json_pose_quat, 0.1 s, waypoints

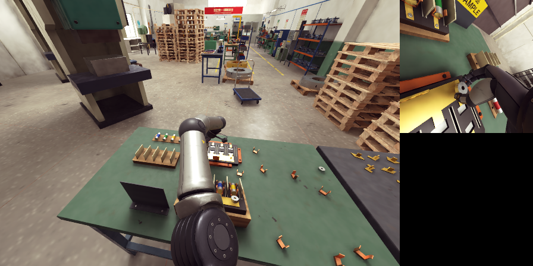R 148 -619 894, 1 3 -100, 88 47 2, 21, tips 13 20 104, 21 54 106, 6 54 105, -9 37 47. Base. Head -80 38. Camera 65 -89 1456, 14 -78 -62, -98 -17 0
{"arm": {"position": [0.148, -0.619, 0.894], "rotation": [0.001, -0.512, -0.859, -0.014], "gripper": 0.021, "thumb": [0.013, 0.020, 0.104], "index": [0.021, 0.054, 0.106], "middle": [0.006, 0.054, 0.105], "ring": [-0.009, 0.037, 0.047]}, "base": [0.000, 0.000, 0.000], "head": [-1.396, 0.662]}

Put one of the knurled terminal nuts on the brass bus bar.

{"arm": {"position": [0.147, -0.619, 0.893], "rotation": [0.001, -0.513, -0.858, -0.014], "gripper": 0.007, "thumb": [0.014, 0.032, 0.101], "index": [0.019, 0.047, 0.104], "middle": [0.006, 0.049, 0.103], "ring": [-0.009, 0.037, 0.046]}, "head": [-1.393, 0.662]}
